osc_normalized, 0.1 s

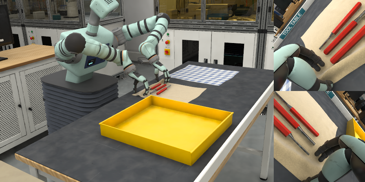R 557 -114 762, 3 0 -100, 100 -2 3, 50, tips 13 -2 104, 18 62 106, 3 58 105. L 562 81 763, 4 0 -100, -100 2 -4, 32, tips 13 -14 104, 18 -59 106, 3 -57 105. Base. Camera 1373 -1294 1289, -55 76 -34, 82 57 -5

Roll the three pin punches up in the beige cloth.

[0.010, -0.001, 0.000, 0.000, 0.000, 0.000, -0.05, 0.000, 0.000, 0.000, 0.000, -0.013, -0.003, 0.000, -0.009, 0.000, 0.008, 0.002, 0.000, 0.000, 0.000, 0.000, 0.45, 0.000, 0.000, 0.000, 0.000, 0.012, 0.000, -0.002, 0.009, 0.000, 0.000, 0.000, 0.000]
